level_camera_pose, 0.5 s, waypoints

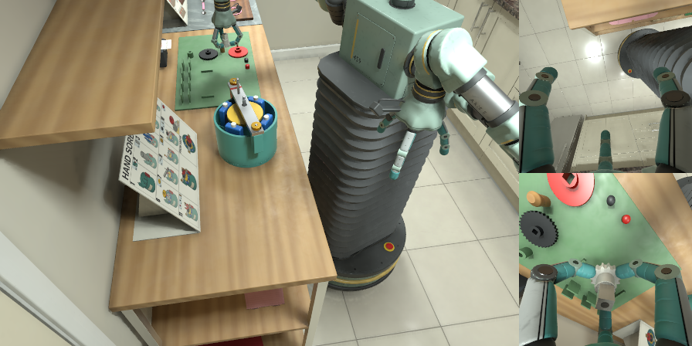R -156 778 1378, -1 100 -1, 37 0 -93, 31, tips 0 -23 132, 20 12 132, -21 12 131. L 310 592 584, 0 100 0, -47 0 88, 142, tips 0 82 147, 71 -41 147, -71 -41 147. Base. Camera 1780, -2 75 66, 100 3 0
R461694594499600499537500407031t500500500i500500500m500500500 L578648396500600500453500588142t500500500i500500500m500500500 B500500500

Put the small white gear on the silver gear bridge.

R468684574500600498585499447016t500512493i486489490m516492490
